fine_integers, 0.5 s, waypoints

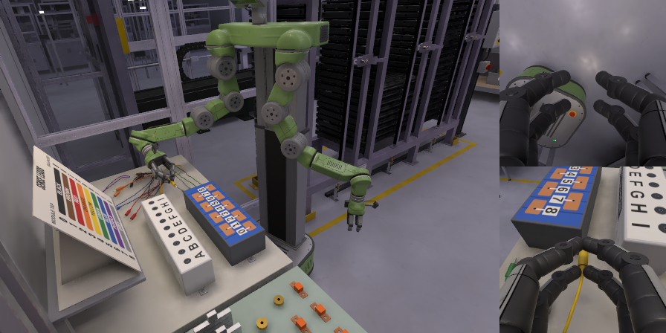R 496 -154 946, 7 87 -49, 100 -8 0, 0, tips 18 -5 147, 18 6 147, -18 7 147, -18 -9 147. L 10 487 667, 0 0 -100, 89 46 0, 26, tips 18 21 147, 18 -21 147, -18 -21 147, -18 21 147. Base. Camera 1078 839 1586, -65 -58 -49, -64 76 -6
49586,-15394,94611,-16535,-15194,-9666,0,1842,-523,14659,1842,564,14702,-1842,736,14681,-1842,-936,14726,1013,48703,66720,-16237,-26854,-27,2602,1847,2090,14662,1842,-2112,14673,-1842,-2125,14676,-1842,2105,14678,0,0,0

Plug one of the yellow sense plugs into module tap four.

48727,-5462,98506,-15606,-18681,-6767,0,1842,494,14183,1842,-926,13971,-1842,-676,14058,-1842,754,13958,1025,48697,66715,-16237,-26854,-23,2555,1847,2059,14657,1842,-2120,14669,-1842,-2133,14672,-1842,2052,14677,-10,2,2
